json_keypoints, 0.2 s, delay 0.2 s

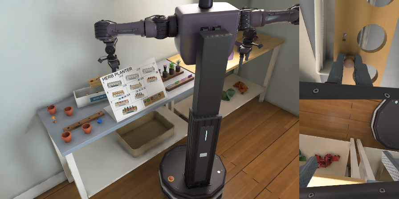R 277 -399 198, 0 0 -100, -70 72 0, 110. L 373 515 142, 0 -1 -100, 95 30 0, 17. Base. Camera -1107 422 985, 80 -8 -59, -13 -99 -4
{"right": {"points": [277.5, -399.2, 317.8, 322.5, -446.0, 197.7, 231.9, -352.8, 197.9]}, "left": {"points": [373.0, 515.7, 261.9, 390.9, 520.3, 141.9, 355.8, 509.1, 141.9]}, "base": [0.0, 0.0, 0.000]}

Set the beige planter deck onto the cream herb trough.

{"right": {"points": [277.2, -398.9, 318.0, 322.3, -445.7, 198.0, 231.6, -352.5, 198.0]}, "left": {"points": [317.6, 598.3, 263.2, 326.8, 601.1, 143.2, 307.5, 595.6, 143.2]}, "base": [-0.1, 0.2, 0.000]}
